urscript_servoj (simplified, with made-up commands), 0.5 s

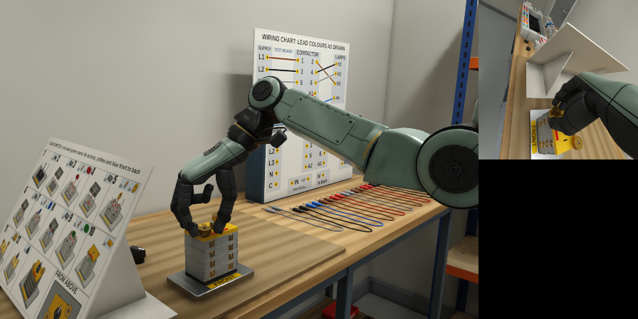R joints -21 25 83 30 -85 -53, 597 314 142, 1 -1 -100, 22 98 0, 26, tips 19 34 148, 31 78 150, 8 78 150, -13 48 80. Torso joints 796. Base. Camera -62 516 399, 91 -37 -19, -37 -93 2
servoj([-0.3612, 0.4303, 1.4435, 0.5196, -1.4877, -0.9337])
rq_move(198)
set_thumb([0.019, 0.034, 0.148])
set_index([0.031, 0.078, 0.150])
set_middle([0.008, 0.078, 0.150])
set_ring([-0.013, 0.048, 0.080])
set_torso([0.796])
set_base([0.000, 0.000, 0.0000])

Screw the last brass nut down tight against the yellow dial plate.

servoj([-0.3514, 0.7028, 0.9715, 0.6455, -1.7611, -1.6560])
rq_move(226)
set_thumb([0.020, 0.044, 0.147])
set_index([0.030, 0.073, 0.149])
set_middle([0.008, 0.073, 0.148])
set_ring([-0.013, 0.048, 0.077])
set_base([0.000, 0.000, -0.0003])
